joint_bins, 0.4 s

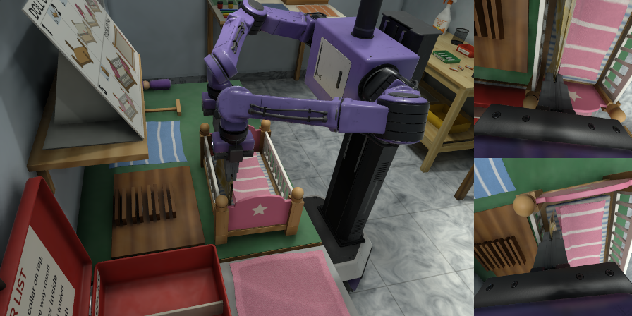R joints 107 -4 76 64 -37 -102 10, 513 93 174, 0 0 -100, -100 6 0, 3. L joints 124 52 54 97 80 97 -86, 525 284 174, 0 0 -100, -100 6 0, 3. Torso joints 674. Base. Camera 720 944 793, -23 -74 -63, -96 26 5

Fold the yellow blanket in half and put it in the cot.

127 131 126 136 124 135 130 0 128 132 127 136 125 125 134 9 128 128 128 128
